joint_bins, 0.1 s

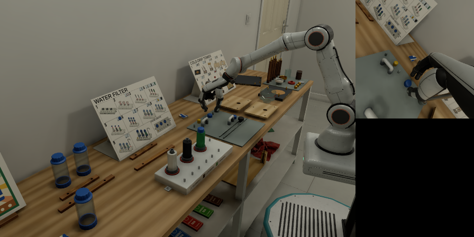R joints 15 22 101 24 31 -56, 706 -95 842, 0 0 -100, 99 15 0, 38, tips 21 37 177, 34 96 178, 9 96 178, -14 57 94, -30 55 84. Torso joints 386. Base. Camera 296 1364 1517, 35 -83 -44, -92 -39 0

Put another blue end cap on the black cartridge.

128 128 129 129 128 127 71 128 128 128 128 128 128 128 128 128 128 128 128 128 128 128 128 128 128 128
